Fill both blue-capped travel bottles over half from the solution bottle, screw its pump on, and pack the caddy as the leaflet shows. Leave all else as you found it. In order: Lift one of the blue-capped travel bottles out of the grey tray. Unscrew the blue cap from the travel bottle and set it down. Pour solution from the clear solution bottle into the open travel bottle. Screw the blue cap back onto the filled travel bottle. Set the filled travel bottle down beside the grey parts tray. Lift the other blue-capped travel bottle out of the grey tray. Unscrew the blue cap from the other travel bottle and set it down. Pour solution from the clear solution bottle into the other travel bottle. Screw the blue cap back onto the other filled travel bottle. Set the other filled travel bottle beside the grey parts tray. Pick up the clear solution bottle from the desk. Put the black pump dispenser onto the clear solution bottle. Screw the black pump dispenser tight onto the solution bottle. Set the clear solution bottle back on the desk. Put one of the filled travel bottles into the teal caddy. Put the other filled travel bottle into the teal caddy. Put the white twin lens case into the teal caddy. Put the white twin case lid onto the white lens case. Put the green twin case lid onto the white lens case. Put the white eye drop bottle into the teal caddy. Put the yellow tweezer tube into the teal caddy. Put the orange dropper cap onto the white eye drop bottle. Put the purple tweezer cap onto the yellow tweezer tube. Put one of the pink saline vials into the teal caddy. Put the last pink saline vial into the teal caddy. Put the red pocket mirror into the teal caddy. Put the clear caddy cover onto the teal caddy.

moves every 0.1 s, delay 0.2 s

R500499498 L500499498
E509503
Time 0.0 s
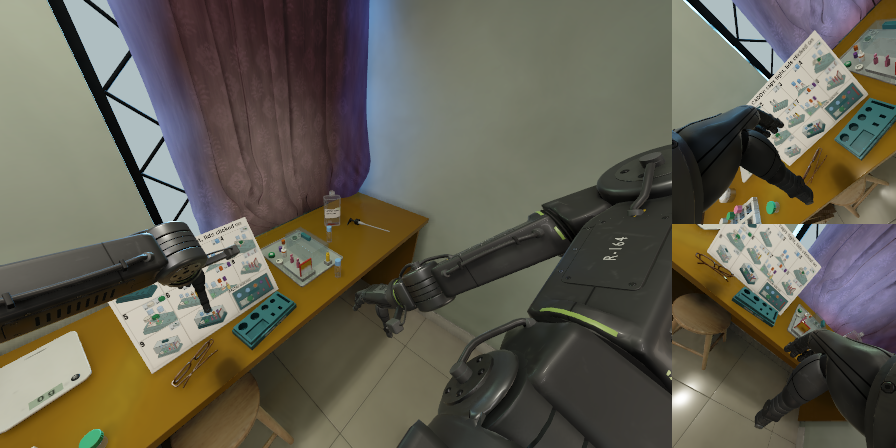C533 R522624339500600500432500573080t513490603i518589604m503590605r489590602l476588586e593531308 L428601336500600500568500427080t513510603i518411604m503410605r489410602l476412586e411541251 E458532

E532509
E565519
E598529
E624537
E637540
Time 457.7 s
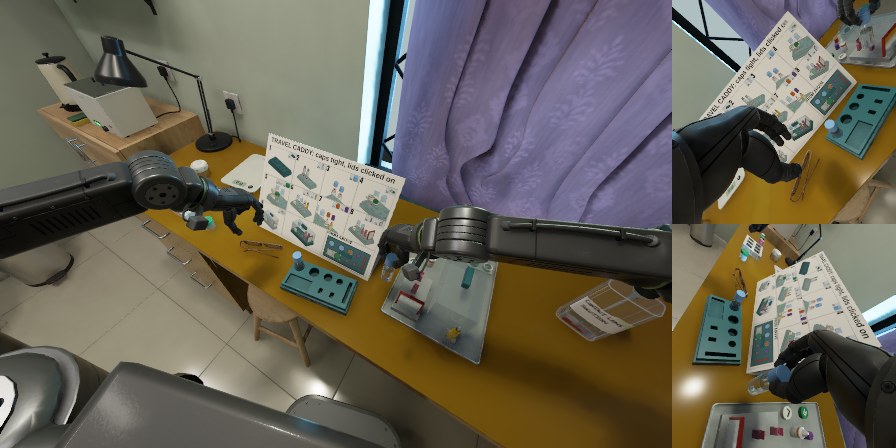C549 R528612321501600499451502587016t513525604i520553605m505554605r491535547l482535543e608555274 L451604337500600500432500427033t512484605i520438605m505438606r492466555l482468550e378554271 E514549

R428498518501510500500
R433499517501509500500
R446501513501508501500
R461504509501506501500e457505511
R478504504
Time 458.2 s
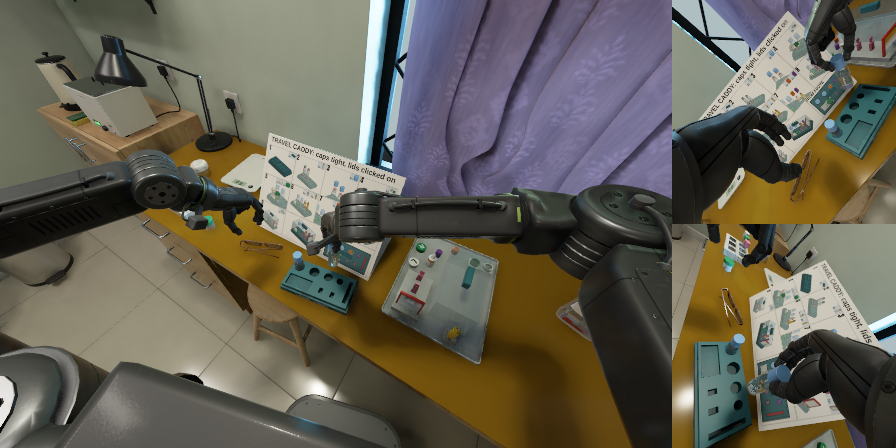C549 R496611330501600499465501594016t513525604i520553605m505554605r491535547l482535543e578557293 L451603336501600500432500427033t512484605i520438605m505438606r492466555l482468550e379554271 E514549

R491502501
L501500499500500501500
hold
hold
hold
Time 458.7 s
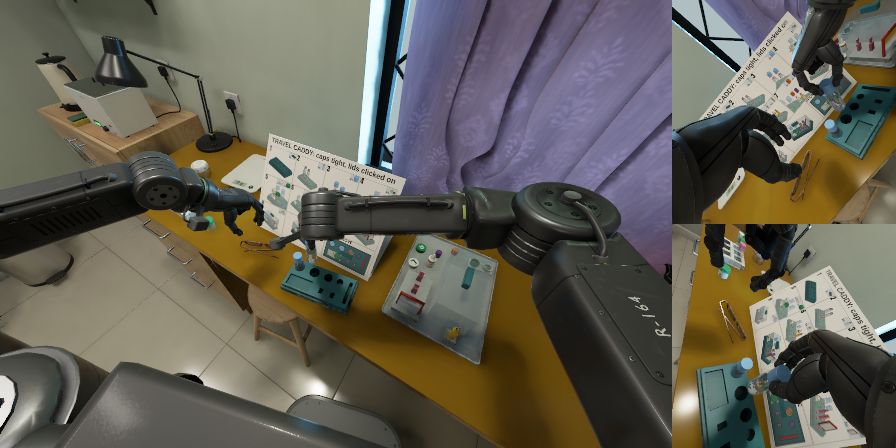C549 R486613333500600499470501595016t513525604i520553605m505554605r491535547l482535543e567559296 L451604337500600500432500427033t512484605i520438605m505438606r492466555l482468550e379554271 E514549

hold
R502499499 L501499498
L502498498
hold
hold
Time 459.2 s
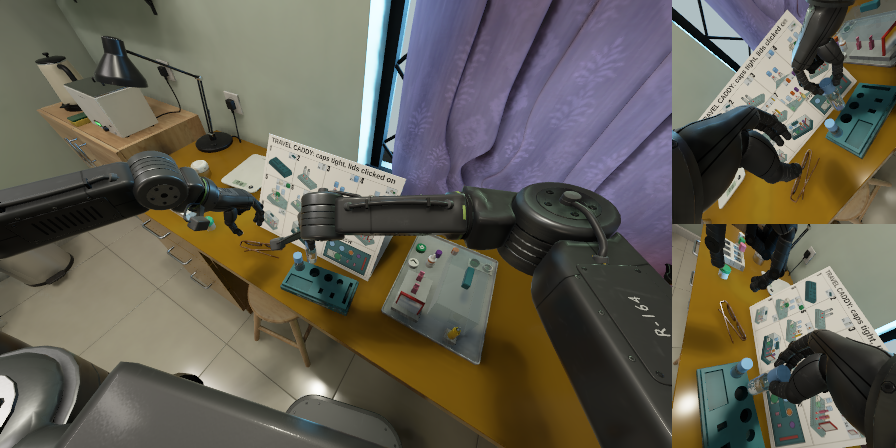C549 R486613333500600500470500595016t513525604i520553605m505554605r491535547l482535543e567559296 L451604337500600500432500427033t512484605i520438605m505438606r492466555l482468550e379554271 E514549

hold
hold
hold
hold
R501501499
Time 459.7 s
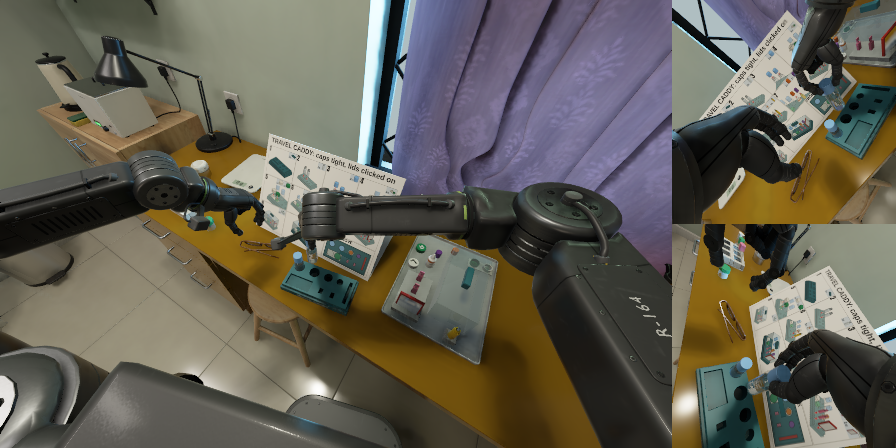C549 R486613333500600500470500595016t513525604i520553605m505554605r491535547l482535543e567559296 L452604336500600500432500427033t512484605i520438605m505438606r492466555l482468550e379554271 E514549

R501509498501500499500
R501519498
R500526498
R501528498501501500500
R501528498
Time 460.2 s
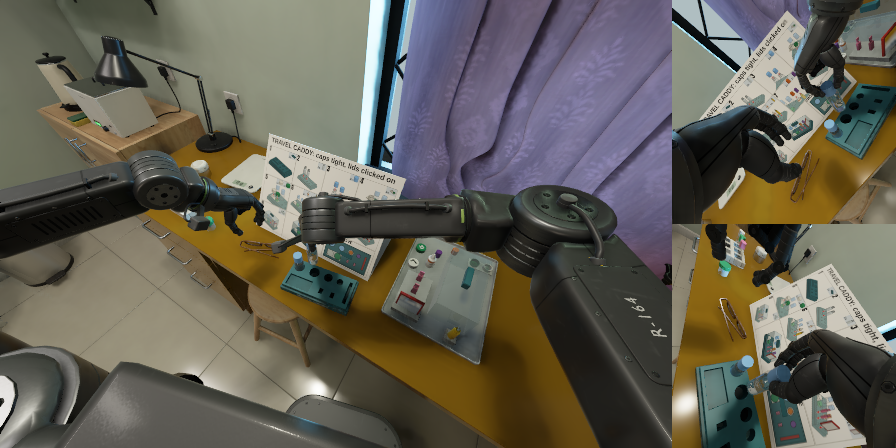C549 R486616333501600500470500595016t513525604i520553605m505554605r491535547l482535543e567561296 L452604336500600500432500427033t512484605i520438605m505438606r492466555l482468550e379554271 E514549

R501525499e495513499
R501517499
hold
hold
hold
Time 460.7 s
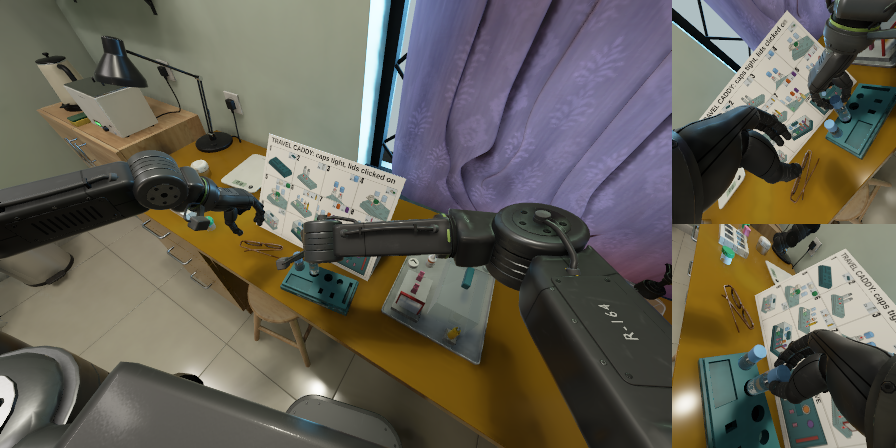C549 R486628333501600501471500596016t513525604i520553605m505554605r491535547l482535543e566567295 L452604336500600500432500427033t512484605i520438605m505438606r492466555l482468550e379554271 E514549

hold
Ri498491497r500501500l501499501
hold
Rl501499501
Rl501499501
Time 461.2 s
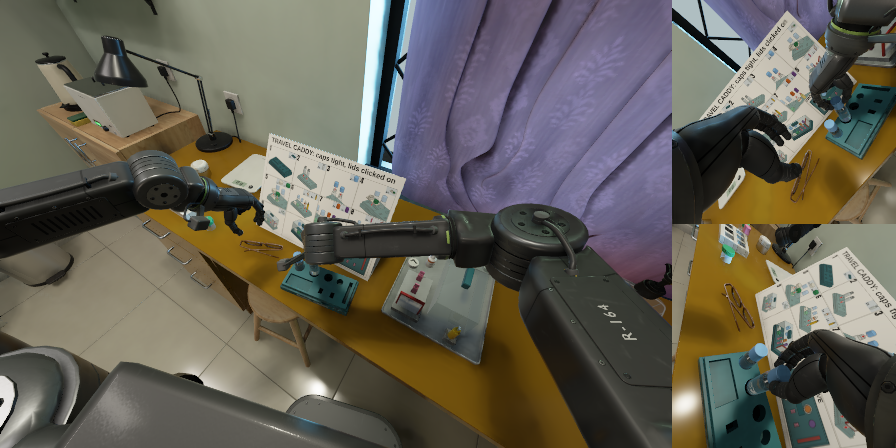C549 R486628333501600501471499596016t513525604i520553605m505554605r491535547l482535543e566567295 L452604336500600500432500427033t512484605i520438605m505438606r492466555l482468550e379554271 E514549

Rl501499501
Rl501499501
hold
hold
hold
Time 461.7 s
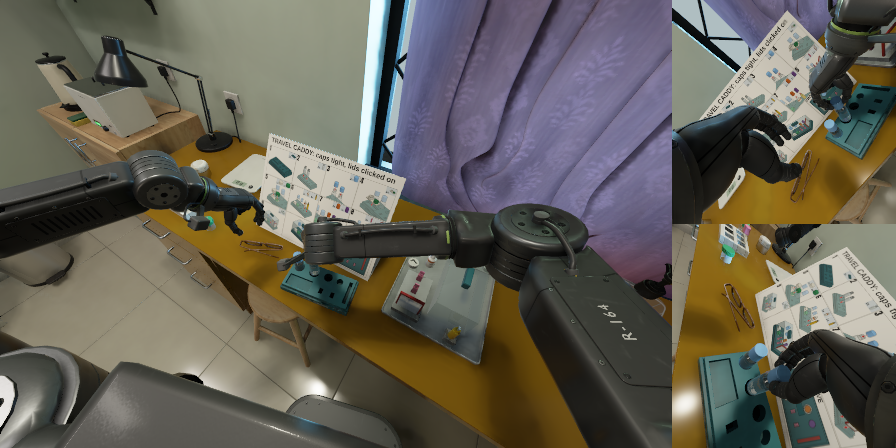C549 R486628333501600501471499596016t513525604i520553605m505554605r491536548l483533545e566567295 L452604336500600500432500427033t512484605i520438605m505438606r492466555l482468550e379554271 E514549

hold
hold
hold
hold
R500499499
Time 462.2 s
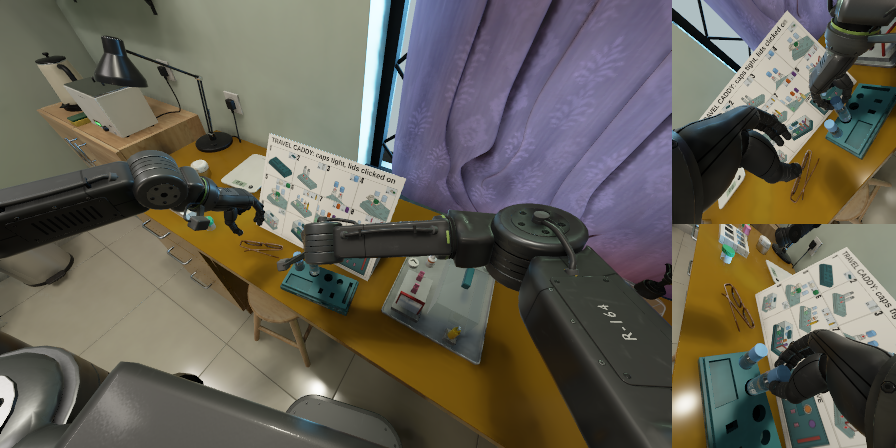C549 R486628333501600501471499596016t513525604i520553605m505554605r491536548l483533545e566567295 L452604336500600500432500427033t512484605i520438605m505438606r492466555l482468550e379554271 E514549

R500499498500499500500
R500502498
R500504498
R500506499
R500506499
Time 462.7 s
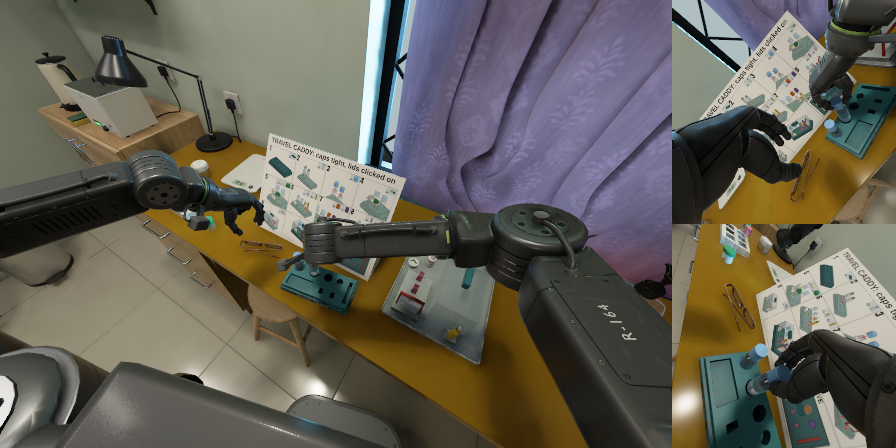C549 R486628332501600501470500595016t513525604i520553605m505554605r491536548l483533545e566567295 L452604336500600500432500427033t512484605i520438605m505438606r492466555l482468550e379554271 E514549

R501506499
R501506499
R501506499
R500506499
R500506499
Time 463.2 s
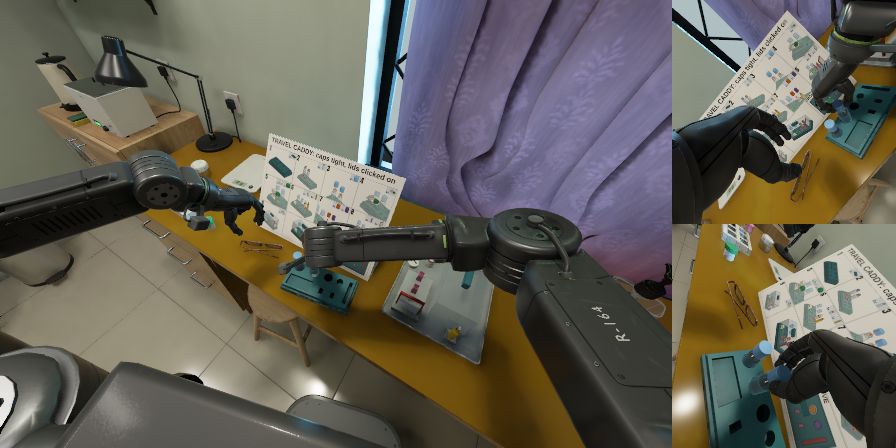C549 R486631332501600501470500595016t513525604i520553605m505554605r491536548l483533545e565569295 L452604336500600500432500427033t512484605i520438605m505438606r492466555l482468550e379554271 E514549

R501507499
R501507498
R501506498
R501505499
hold
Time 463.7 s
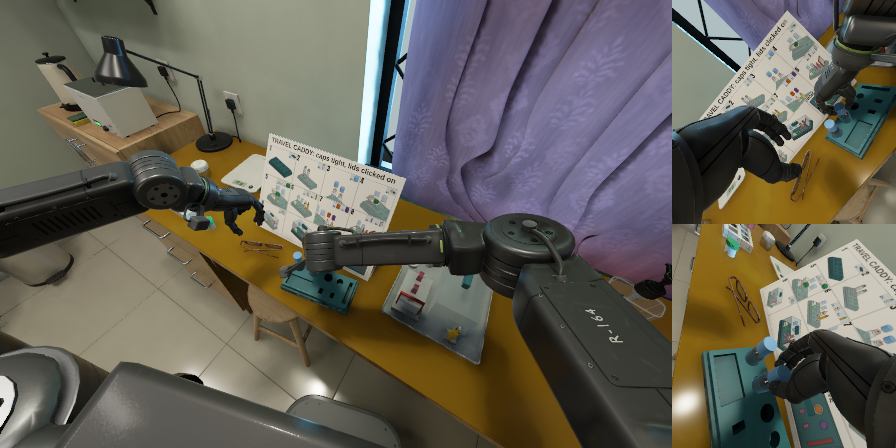C549 R486635332501600501470500595016t513525604i520553605m505554605r491536548l483533545e565571294 L452604336500600500432500427033t512484605i520438605m505438606r492466555l482468550e379554271 E514549

R500501499
hold
hold
hold
hold
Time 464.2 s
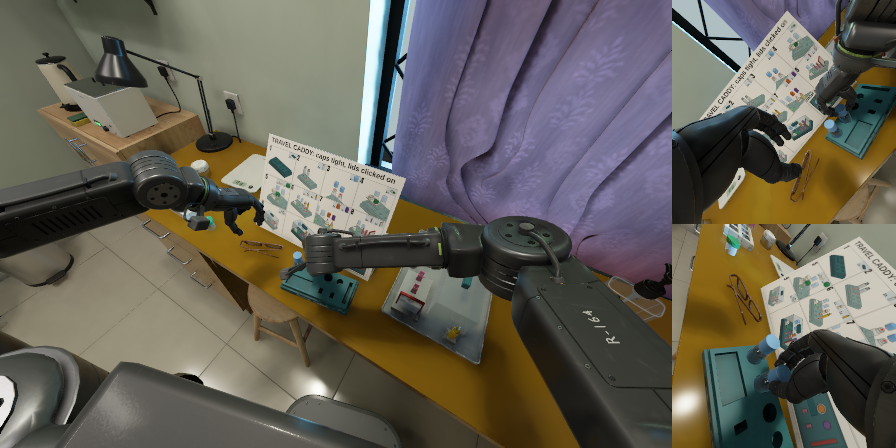C549 R486636333501600501470500595016t513525604i520553605m505554605r491536548l483533545e564572294 L452604337500600500432500427033t512484605i520438605m505438606r492466555l482468550e379554272 E514549

hold
hold
hold
hold
hold
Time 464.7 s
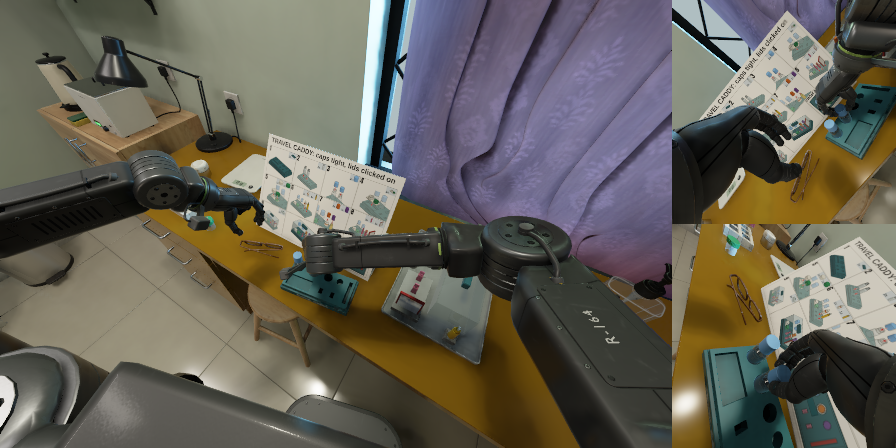C549 R486636333501600501470500595016t513525604i520553605m505554605r491536548l483533545e564572294 L452604337500600500432500427033t512484605i520438605m505438606r492466555l482468550e379554272 E514549

hold
hold
hold
hold
hold
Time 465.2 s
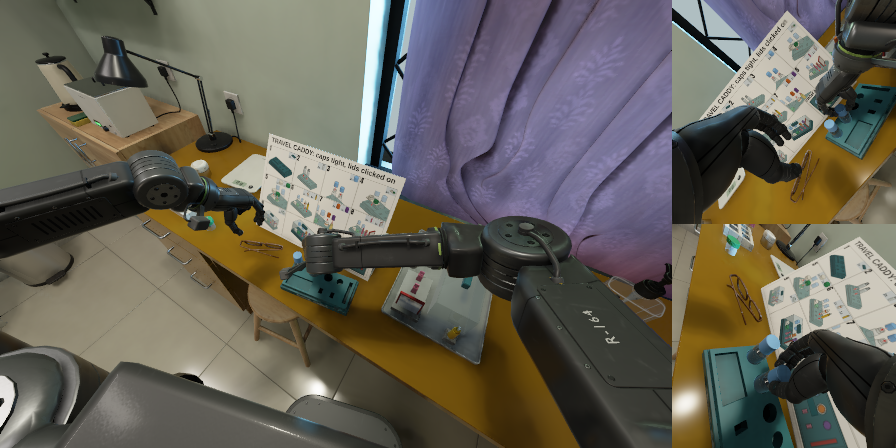C549 R486636333501600501470500595016t513525604i520553605m505554605r491536548l483533545e564572294 L452604337500600500432500427033t512484605i520438605m505438606r492466555l482468550e379554272 E514549

hold
hold
hold
hold
hold
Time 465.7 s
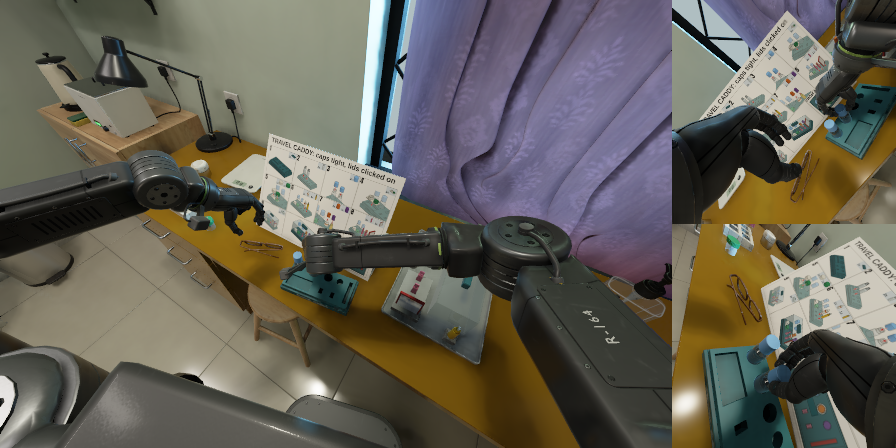C549 R486636333501600501470500595016t513525604i520553605m505554605r491536548l483533545e564572294 L452604337500600500432500427033t512484605i520438605m505438606r492466555l482468550e379554272 E514549

hold
hold
hold
hold
hold
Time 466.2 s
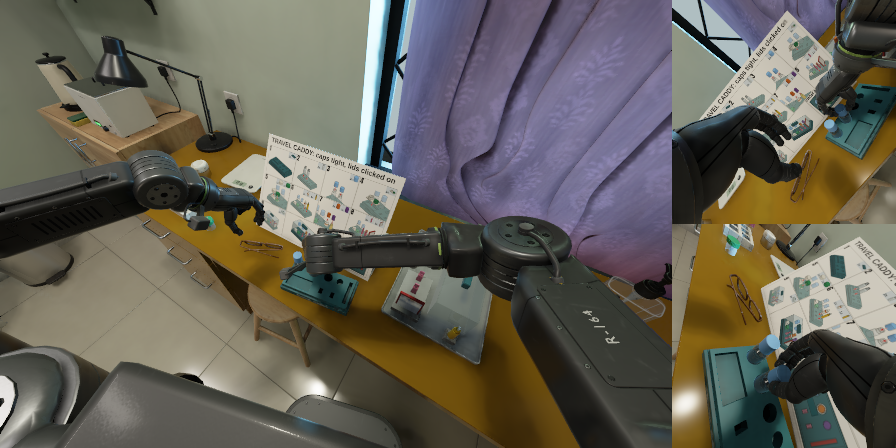C549 R486636333501600501470500595016t513525604i520553605m505554605r491536548l483533545e564572294 L452604337500600500432500427033t512484605i520438605m505438606r492466555l482468550e379554272 E514549

hold
hold
hold
hold
hold
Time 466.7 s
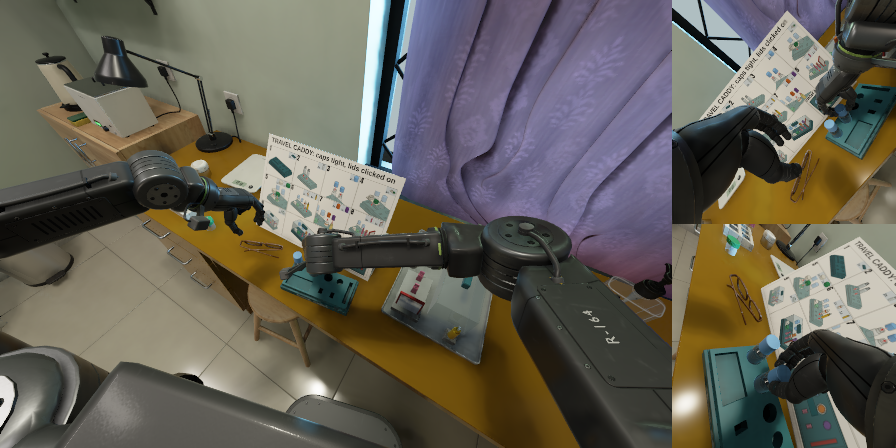C549 R486636333501600501470500595016t513525604i520553605m505554605r491536548l483533545e564572294 L452604337500600500432500427033t512484605i520438605m505438606r492466555l482468550e379554272 E514549

hold
hold
hold
hold
hold
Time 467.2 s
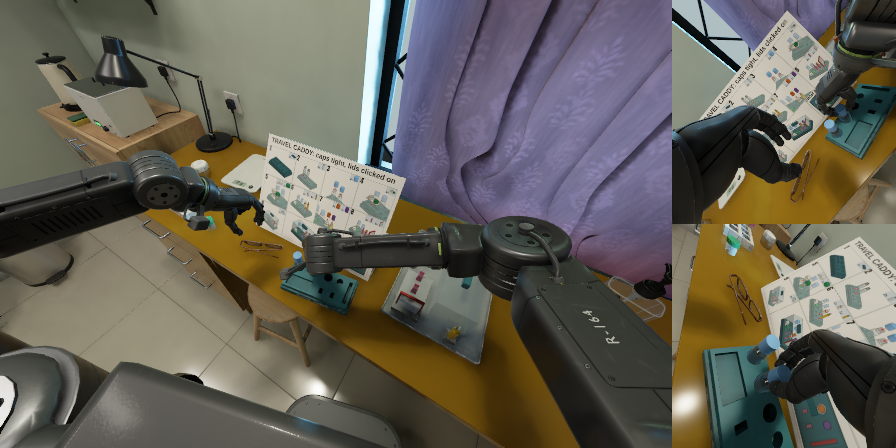C549 R486636333501600501470500595016t513525604i520553605m505554605r491536548l483533545e564572294 L452604337500600500432500427033t512484605i520438605m505438606r492466555l482468550e379554272 E514549

hold
hold
hold
hold
hold
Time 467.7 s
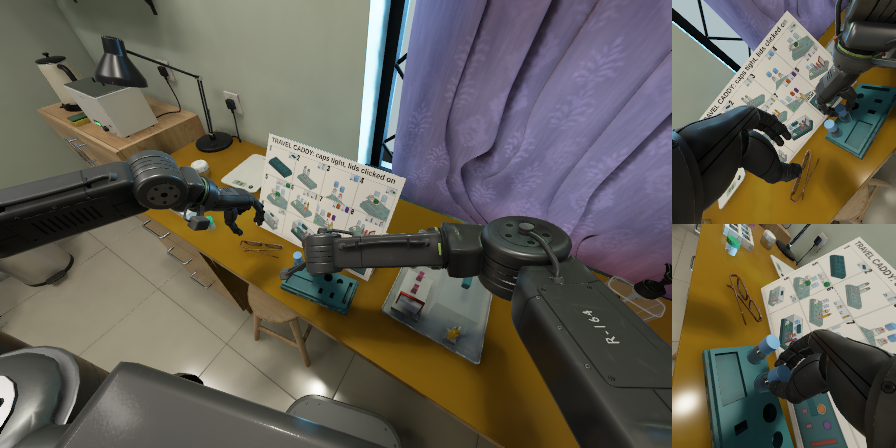C549 R486636333501600501470500595016t513525604i520553605m505554605r491536548l483533545e564572294 L452604337500600500432500427033t512484605i520438605m505438606r492466555l482468550e379554272 E514549

hold
hold
hold
hold
hold
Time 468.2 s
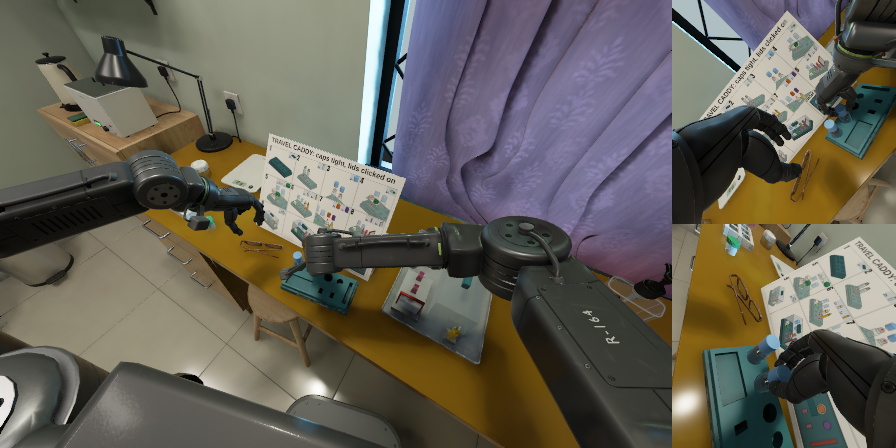C549 R486636333501600501470500595016t513525604i520553605m505554605r491536548l483533545e564572294 L452604337500600500432500427033t512484605i520438605m505438606r492466555l482468550e379554272 E514549

hold
hold
hold
hold
hold
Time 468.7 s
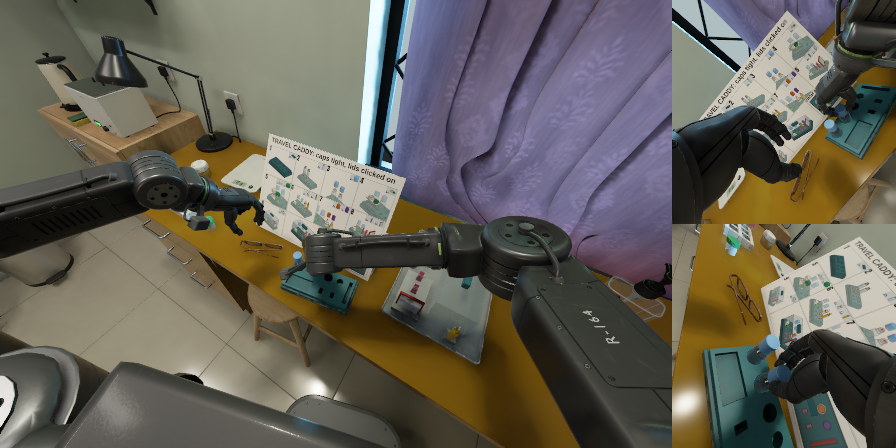C549 R486636333501600501470500595016t513525604i520553605m505554605r491536548l483533545e564572294 L452604337500600500432500427033t512484605i520438605m505438606r492466555l482468550e379554272 E514549

hold
hold
hold
hold
hold
